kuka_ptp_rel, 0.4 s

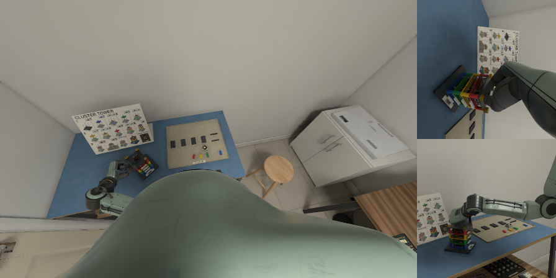R joints -64 12 90 -53 -81 10, 474 368 158, 43 -58 -70, 80 60 0, 0, tips 12 49 146, 23 64 148, 8 54 75, -14 52 67. Torso joints 826. Base. Camera 98 -10 941, 52 -11 -85, -20 -98 0

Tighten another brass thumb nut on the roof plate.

PTP_REL {A1 0.01, A2 0.13, A3 -0.27, A4 0.00, A5 0.06, A6 0.06}
SET_thumb({thumb_x -5.1, thumb_y -9.5, thumb_z 4.4})
SET_index({index_x -2.2, index_y 9.7, index_z 6.1})
